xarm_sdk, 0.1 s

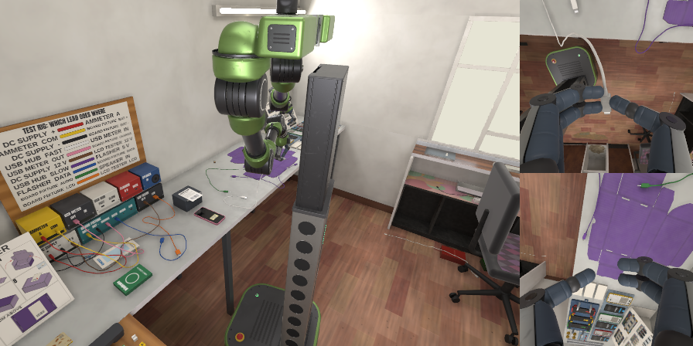R 219 -843 1092, 0 0 -100, 99 12 0, 28, tips 0 -23 129, 12 22 130, -12 22 130. L 120 -404 1066, 0 0 -100, -29 -96 0, 7, tips 0 12 128, 12 -12 130, -12 -11 130. Base. Camera -203 899 1757, 28 -82 -50, -94 -33 2
right.set_servo_cartesian([219.3, -843.3, 1091.8, 180.0, 0.0, 96.9])
right.set_gripper_position(188)
right.move_thumb(0.0, -22.8, 129.3)
right.move_index(11.5, 22.2, 130.4)
right.move_middle(-11.5, 22.2, 130.3)
left.set_servo_cartesian([120.3, -404.3, 1066.4, 179.9, 0.0, -17.1])
left.set_gripper_position(46)
left.move_thumb(0.0, 12.4, 127.8)
left.move_index(11.5, -11.6, 130.2)
left.move_middle(-11.5, -11.5, 130.5)
base.move(0.0, 0.0, 0.0)

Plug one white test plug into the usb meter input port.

right.set_servo_cartesian([218.8, -846.7, 1089.5, 179.9, -0.1, 96.8])
right.set_gripper_position(190)
right.move_index(11.5, 22.6, 130.4)
right.move_middle(-11.5, 22.3, 130.4)
left.set_servo_cartesian([120.0, -408.0, 1065.4, 180.0, 0.0, -17.1])
left.set_gripper_position(0)
left.move_thumb(0.0, 8.5, 125.8)
left.move_index(11.5, -7.5, 128.1)
left.move_middle(-11.5, -6.6, 128.3)
